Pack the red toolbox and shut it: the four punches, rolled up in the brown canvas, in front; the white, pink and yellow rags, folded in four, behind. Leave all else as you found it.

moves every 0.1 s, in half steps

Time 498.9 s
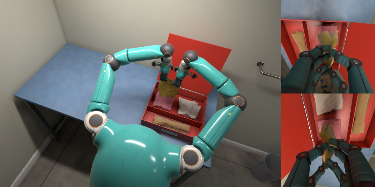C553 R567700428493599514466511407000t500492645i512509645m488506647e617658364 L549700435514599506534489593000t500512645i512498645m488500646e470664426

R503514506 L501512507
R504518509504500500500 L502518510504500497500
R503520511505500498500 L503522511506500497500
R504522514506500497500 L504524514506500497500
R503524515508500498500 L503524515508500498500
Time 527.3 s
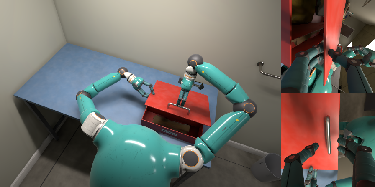C553 R567692389490595470468469411046t500468646i512531647m488531647e623654355 L532720419582524449540412524001t500507644i512490647m488489647e422733416

hold
hold
hold
R499512497
R498524492
R497528489
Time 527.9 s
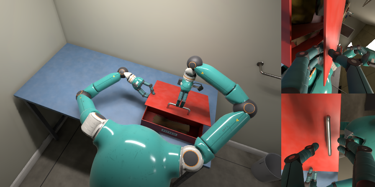C553 R566695388490595471468469411046t500468646i512531647m488531647e624655354 L532720419582524449540412524001t500507644i512490647m488489647e422733416

R498526490502500501500
R498526492
R496526491
R498516495
hold
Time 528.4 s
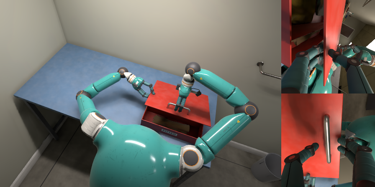C553 R565701386490595471468469410046t500468646i512531647m488531647e626657353 L532720419582524449540412524001t500507644i512490647m488489647e422733416

hold
R499500502
hold
hold
Lt500494498i500514493m500515493
R500500504
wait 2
R500502500
hold
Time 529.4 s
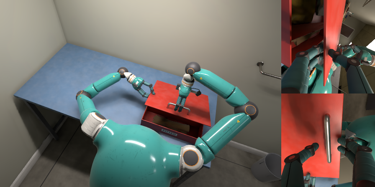C553 R565701386490595471468469410046t500468646i512531647m488531647e626657353 L532720419582524449540412524001t500508644i512490647m488489647e422733416

Rt500505500i500495500m500494500
hold
Rt500505500i500495500m500494500
Rt500506500i500495500m500494500
Rt500506500i500495500m500494500
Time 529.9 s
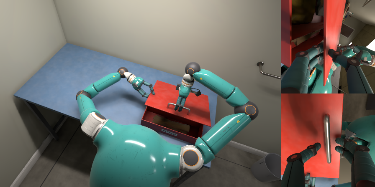C553 R565701386489595471468469410034t500474646i512525647m488524647e626657353 L532720419582524449540412524001t500508644i512490647m488489647e422733416

Rt500506500i500495500m500494500
Rt500506500i500495500m500494499
Rt500505500i500495500m500494499
Rt500505500i500495500m500494500
Rt500505500i500495500m500495500
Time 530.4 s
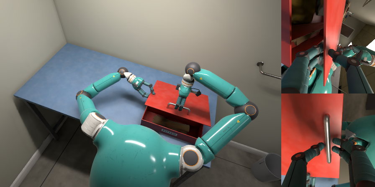C553 R565701386489595471468469410017t500483646i512518647m488516647e626657353 L532720419582524449540412524001t500508644i512490647m488489647e422733416

Rt500505500i500495500m500495500
Rt500505500i500495500m500495500
Rt500505500i500495500m500495500
Rt500500499i500495500m500499500
Rt500502499i500499500m500498499
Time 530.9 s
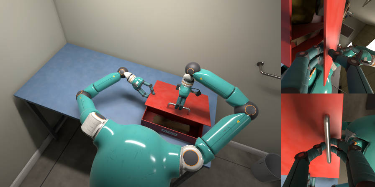C553 R565701386489595471468469410007t500487646i512511647m488511647e626657353 L532720419582524449540412524001t500508645i512490647m488489647e422733416

Rt500510495i500494497m500492496 Lm500516492
Rt500519491i500488494m500486494
Rt500524487i500483492m500481491
Rt500522488m500483492
Rt500519490i500489495m500488494 L501502507499498502500
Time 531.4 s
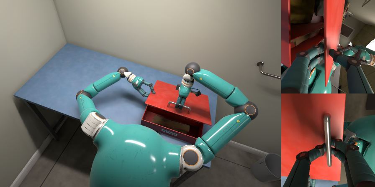C553 R565702386490595471468469410000t500495643i512504644m488503644e626658354 L532719419583523449540412525001t500509645i512491646m488491646e422733416

Li500512494m500513493
hold
Ri500491496
Lt500496498i500506497m500506497
Lt500499500i500500501m500500501
Lt500501500i500498500m500498500
Lt500502500i500497500m500497500
Lt500503499i500496499m500496499
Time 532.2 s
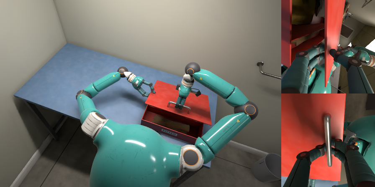C553 R565702386490595471468469410000t500496643i512504644m488503644e626658354 L532719420583523449540412525006t500512646i512489647m488489646e422733416

Lt500508500i500492500m500492500
Lt500512500i500490500m500490500
Lt500509500
Li500495500
hold
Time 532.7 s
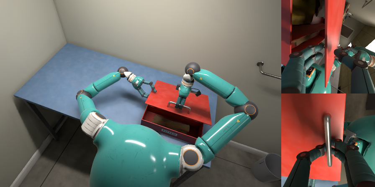C553 R565702386490595471468469410000t500496643i512504644m488503644e626658354 L532719420583524449540412525028t500524645i512478646m488478646e422733416

hold
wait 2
L490500502
Ri500490495m500489496 L478500507
L468500510
Rm500488494 L462500512
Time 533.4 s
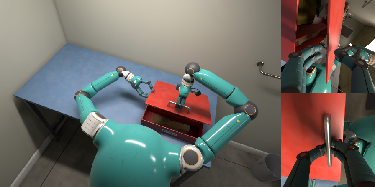C553 R565702386490595471468469410000t500496643i512503644m488502645e626658354 L528719422583524449540412525029t500524645i512478646m488478646e419732415

Rt500517491 L459500512
Ri500490495 L458498514
Rm500488494 L460496515
Rt500518490 L461494513
Ri500489495 L470496509
